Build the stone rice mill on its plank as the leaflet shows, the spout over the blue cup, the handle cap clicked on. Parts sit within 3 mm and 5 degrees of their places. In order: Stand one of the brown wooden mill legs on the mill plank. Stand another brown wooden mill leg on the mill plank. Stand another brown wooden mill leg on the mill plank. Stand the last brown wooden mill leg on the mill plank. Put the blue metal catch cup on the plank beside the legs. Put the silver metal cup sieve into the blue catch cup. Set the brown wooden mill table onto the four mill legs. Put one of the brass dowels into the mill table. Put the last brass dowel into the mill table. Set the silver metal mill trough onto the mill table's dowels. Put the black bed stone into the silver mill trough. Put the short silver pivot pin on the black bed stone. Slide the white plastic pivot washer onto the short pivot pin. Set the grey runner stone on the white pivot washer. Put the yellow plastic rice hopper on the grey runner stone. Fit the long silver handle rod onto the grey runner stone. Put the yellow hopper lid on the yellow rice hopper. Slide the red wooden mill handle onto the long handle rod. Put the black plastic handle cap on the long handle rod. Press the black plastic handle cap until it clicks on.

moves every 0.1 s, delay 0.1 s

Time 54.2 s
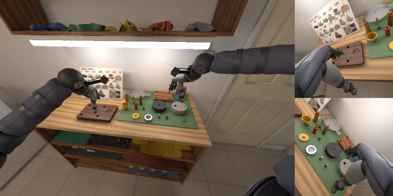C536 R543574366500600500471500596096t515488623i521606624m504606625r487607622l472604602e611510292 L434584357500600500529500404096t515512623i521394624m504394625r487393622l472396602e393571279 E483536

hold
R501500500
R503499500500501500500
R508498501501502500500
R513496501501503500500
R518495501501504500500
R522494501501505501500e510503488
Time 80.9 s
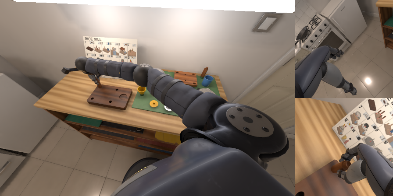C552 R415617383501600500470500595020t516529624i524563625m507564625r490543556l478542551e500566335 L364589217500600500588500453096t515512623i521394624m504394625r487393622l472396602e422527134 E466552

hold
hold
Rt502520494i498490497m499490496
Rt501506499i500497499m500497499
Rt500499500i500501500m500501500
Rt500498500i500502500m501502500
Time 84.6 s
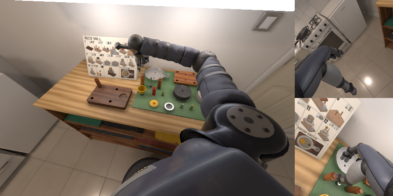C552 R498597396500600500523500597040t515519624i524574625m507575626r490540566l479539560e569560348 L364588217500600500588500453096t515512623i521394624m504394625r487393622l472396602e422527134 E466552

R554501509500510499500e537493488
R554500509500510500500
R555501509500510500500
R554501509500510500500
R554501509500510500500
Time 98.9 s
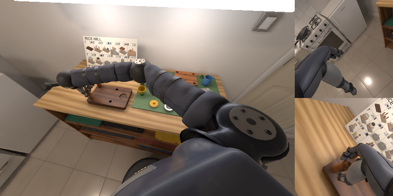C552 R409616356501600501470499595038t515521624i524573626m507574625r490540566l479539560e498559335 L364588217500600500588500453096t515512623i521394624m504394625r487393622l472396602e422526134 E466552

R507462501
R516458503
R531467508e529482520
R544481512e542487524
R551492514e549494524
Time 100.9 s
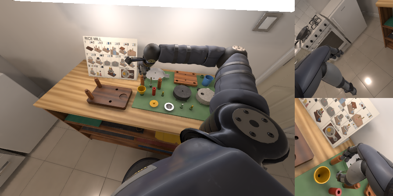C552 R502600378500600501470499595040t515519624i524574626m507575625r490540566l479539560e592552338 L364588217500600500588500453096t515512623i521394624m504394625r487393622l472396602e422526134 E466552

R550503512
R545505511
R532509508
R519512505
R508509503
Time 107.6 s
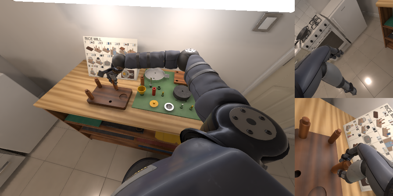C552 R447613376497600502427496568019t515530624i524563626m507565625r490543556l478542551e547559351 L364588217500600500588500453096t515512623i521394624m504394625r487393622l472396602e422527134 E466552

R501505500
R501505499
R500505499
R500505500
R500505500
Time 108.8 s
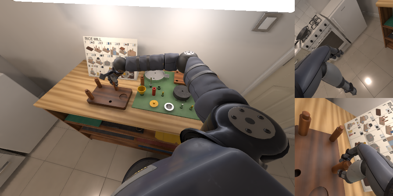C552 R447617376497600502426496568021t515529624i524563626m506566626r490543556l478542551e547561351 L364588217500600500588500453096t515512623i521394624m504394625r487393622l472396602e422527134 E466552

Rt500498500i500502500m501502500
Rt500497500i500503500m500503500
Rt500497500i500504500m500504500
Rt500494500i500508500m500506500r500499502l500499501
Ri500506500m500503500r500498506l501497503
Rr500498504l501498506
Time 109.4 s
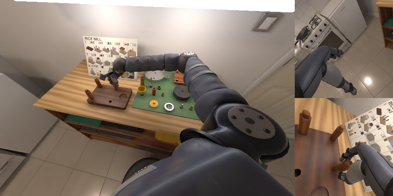C552 R448618376497600502426497568033t514523624i524571626m507572626r490543557l478542551e547561351 L364588217500600500588500453096t515512623i521394624m504394625r487393622l472396602e422527134 E466552

Rr500498506l500499504
Rr500499505l500500502
Rl500500502
Rr500500502
Rr500500501
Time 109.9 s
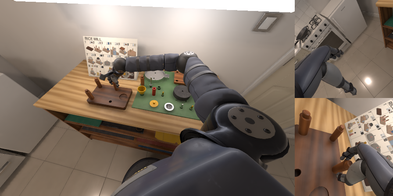C552 R448618376497600502426497568036t514521624i524573626m507572626r490540565l478540558e547561351 L364588217500600500588500453096t515512623i521394624m504394625r487393622l472396602e422527134 E466552

Rr500500501l500500502
R500498500t501498501i500502500m500502500
R500488500
R501475500t500499500l501499501
R505463502
R511458503
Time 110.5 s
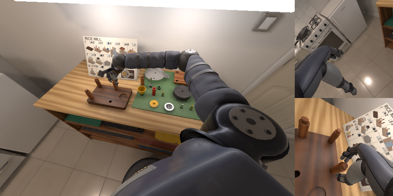C552 R448608376497600502427496568040t515520624i524575626m507574626r490540566l479539560e549557351 L364588217500600500588500453096t515512623i521394624m504394625r487393622l472396602e422526134 E466552

R525465508e523481500
R540479513499500499500
R548491516
R550499516499499499500
R550503516499499499500
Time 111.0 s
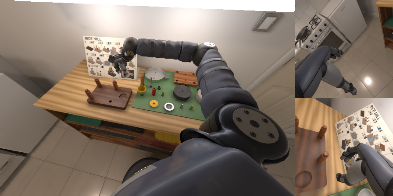C552 R468598383498600502426497567040t515520624i524575626m507574626r490540566l479539560e567552349 L364588217500600500588500453096t515512623i521394624m504394625r487393622l472396602e422526134 E466552

R549504516499500499500
R547505516499500499500e537497487
R544506515499500499500e531498487
R533509511
R520513506
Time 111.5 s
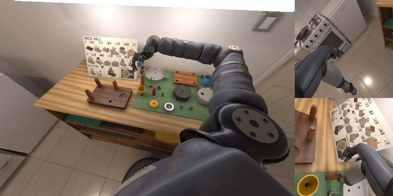C552 R492601390499600500426499567040t515520624i524575626m507574626r490540566l479539560e584553342 L364588217500600500588500453096t515512623i521394624m504394625r487393622l472396602e422526134 E466552

R509509503
R502504501
hold
hold
R500511499
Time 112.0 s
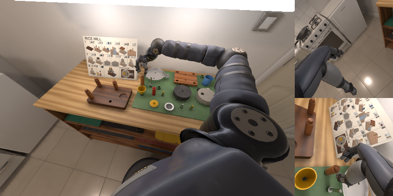C552 R494604391499600500426499567040t515520624i524575626m507574626r490540566l479539560e586553342 L364588217500600500588500453096t515512623i521394624m504394625r487393622l472396602e422526134 E466552

R500522499500501499500
R500528499
R500526500
R500521500
R500514500
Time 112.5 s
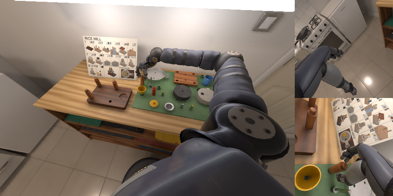C552 R494616390500600500427500568040t515520624i524575626m507574626r490540566l479539560e585557342 L364588217500600500588500453096t515512623i521394624m504394625r487393622l472396602e422526134 E466552

R500507499
R500502500
R500500500
hold
Rt500504500i500494500m500495500
Rt500512500i500486500m500487500
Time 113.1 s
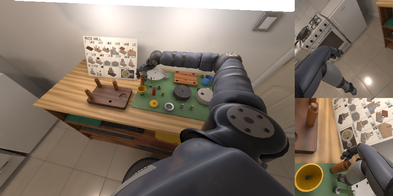C552 R494618390500600500427500568038t515520624i524573626m507573626r490540566l479539560e585558342 L364588217500600500588500453096t515512623i521394624m504394625r487393622l472396602e422526134 E466552

Rt500512500i500486500m500487500
Rt500511500i500492499m500494499
Rt501504498m500497498
Rt502516495i498492497m499492496r500500498l500501498
Rt503525490i497487495m499487494r500500497l501500497
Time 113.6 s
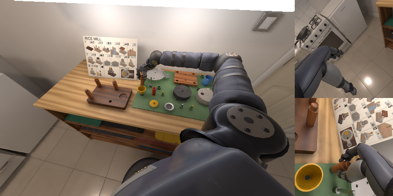C552 R494618390500600500427500568020t515528624i524563626m506564625r490540565l479539559e585558342 L364588217500600500588500453096t515512623i521394624m504394625r487393622l472396602e422526134 E466552

Rt503528490i497486495m499486494r500500497l501500497
Ri498485495m499485494r500500497l501500497
Rr500500497
Rt503527490r500500497l500500498
Rr500500497l500500498
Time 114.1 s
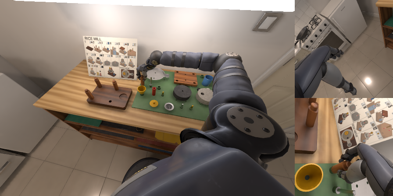C552 R494618390500600500427500568019t515529624i525561625m505563625r490540560l479539555e585558342 L364588217500600500588500453096t515512623i521394624m504394625r487393622l472396602e422526134 E466552

hold
R500498500r500501497l500501498
R500490500
R499481499
R492473493t502527490r499501499l500501499
R483470486e491490505
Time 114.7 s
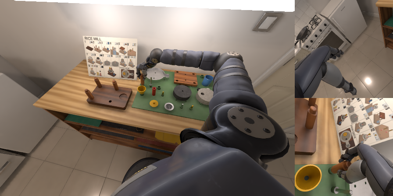C552 R493611389500600500427500568019t515529624i525561625m505564625r490541557l479540552e585556342 L364588217500600500588500453096t515512623i521394624m504394625r487393622l472396602e422526134 E466552

R470476477e482490509
R461487470r500501499l500501499e476494511
R457496466
R457500465
R457502465
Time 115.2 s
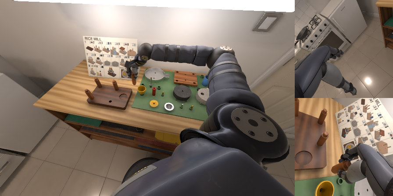C552 R476604376500600500427500568018t514529624i525561625m505564625r490542556l478542551e572554348 L364588217500600500588500453096t515512623i521394624m504394625r487393622l472396602e422526134 E466552

R458503465e462502509
R457503465e458500508 Le500500500
R457503466500499500500e457500506
R459503467
R462503469
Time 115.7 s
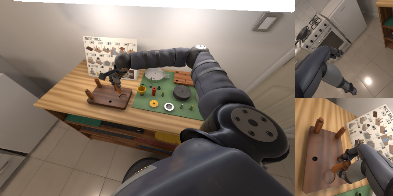C552 R451605356501600500426500567018t514529624i525561625m505564625r490542556l478542551e549554351 L364588217500600500588500453096t515512623i521394624m504394625r487393622l472396602e422526134 E466552

R472509477
R483513486
R493509494
hold
hold
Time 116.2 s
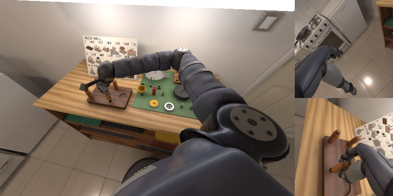C552 R442609349501600500426500567018t514529624i525561625m505564625r490542556l478542551e539557351 L364588217500600500588500453096t515512623i521394624m504394625r487393622l472396602e422526134 E466552

hold
hold
R500501500
R500502499
R500504498500500501500
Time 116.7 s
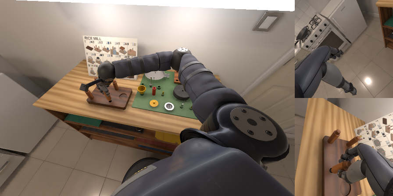C552 R442610349500600500426500567018t514529624i525561625m505564625r490542556l478542551e539558351 L364588217500600500588500453096t515512623i521394624m504394625r487393622l472396602e422526134 E466552

R500504498
R500505498501500501500
R500505500
R500505501
R500504502
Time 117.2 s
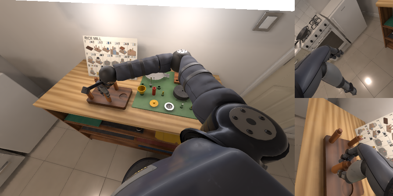C552 R442612348499600501426499567018t514529624i525561625m505564625r490542556l478542551e540559351 L364588217500600500588500453096t515512623i521394624m504394625r487393622l472396602e422526134 E466552

R500505501
R500505500
R500505499
R500505499
R500505500
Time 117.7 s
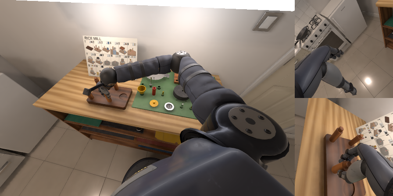C552 R442615348499600501426499567018t514529624i525561625m505564625r490542556l478542551e539561350 L364588217500600500588500453096t515512623i521394624m504394625r487393622l472396602e422526134 E466552

R500504500
R501503500e500497500
R501503500i496486495m501485494r500501500e500497500
hold
hold
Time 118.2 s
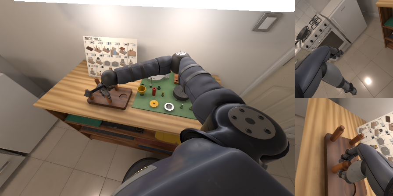C552 R442617349499600501426498567019t514529624i523561625m506564626r490543556l478542551e539561351 L364588217500600500588500453096t515512623i521394624m504394625r487393622l472396602e422526134 E466552

hold
R500500500500500500500
R500500500
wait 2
Rt502518494i498490497m500490496
Rt500504499i500498499m500498499
Rt500499500i500501500m500501500
Rt500498500i500503500m500502500
Rt500497500i499503500m500503500
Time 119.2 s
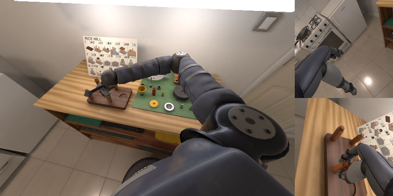C552 R441617349499600501426498567023t514526624i524564626m506566626r490543556l478542551e539561350 L364588217500600500588500453096t515512623i521394624m504394625r487393622l472396602e422526134 E466552

Rt500495500i500507500m500505500r500500501l500500501
Rt501494500i500508500m500507499r500499502l500498504
Rt501496500m500504499r500498506l500499503
Rt501499500r500499504l501498505
Rl500500503
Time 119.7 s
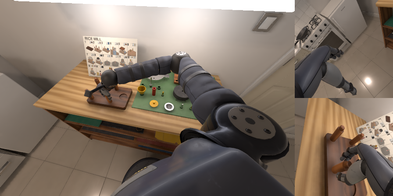C552 R442617349499600501426498567037t515521624i524572626m506573625r490541560l478541554e539561350 L364588217500600500588500453096t515512623i521394624m504394625r487393622l472396602e422526134 E466552

Rr500500502l500500503
Rl500500502
Rr500500502
Rr500500502l501500501
Rr500500502l501500501
R500496500t500494500i500506500m500506500
R500485500t500486500i500514500m500514500r500499501l500499501
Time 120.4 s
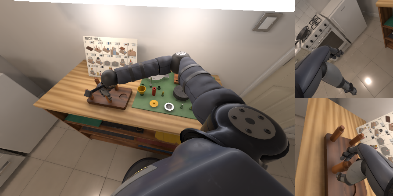C552 R441616349499600501426498567039t515520624i524574626m506574625r490541565l479540559e539561350 L364588217500600500588500453096t515512623i521394624m504394625r487393622l472396602e422526134 E466552

R502472500t500482500i500517500m500517500r500499501
R509461502500500499500
R518458505m500506500
R534469509e535481502
R547484512499500500500
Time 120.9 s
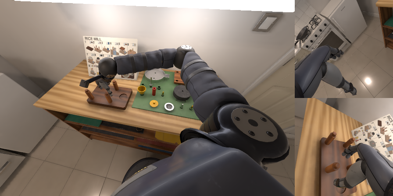C552 R450599351499600502426499567073t515502624i524591626m507591625r490540566l478539560e548552352 L364588217500600500588500453096t515512623i521394624m504394625r487393622l472396602e422526134 E466552

R553495514
R553501514
R553503514
R553503514e555498483
R553504513
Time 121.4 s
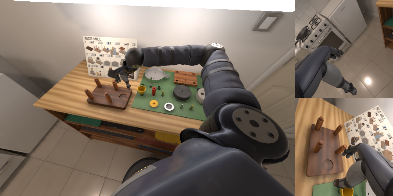C552 R475598357499600501426499568074t515502624i524591626m507591625r490540566l478539560e578552345 L364588217500600500588500453096t515512623i521394624m504394625r487393622l472396602e422527134 E466552

R553503514
R553504514
R553504514
R553503514
R553503514
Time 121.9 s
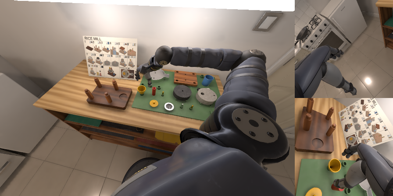C552 R503600364499600501426499567074t515502624i524591626m507591625r490540566l478539560e603552329 L364588217500600500588500453096t515512623i521394624m504394625r487393622l472396602e422526134 E466552

R553504514
R553504514499501499500
R553503514
R553503514
R553503514
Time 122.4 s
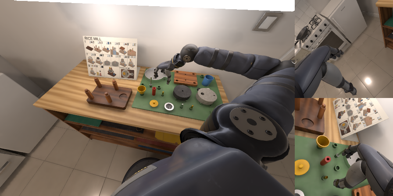C552 R532602372500600500427500568074t515502624i524591626m507591625r490540566l478539560e618550310 L364588217500600500588500453096t515512623i521394624m504394625r487393622l472396602e422526134 E466552

R553503514
R553504514e512500477
R553504514e510503480
R553503514
R554504514
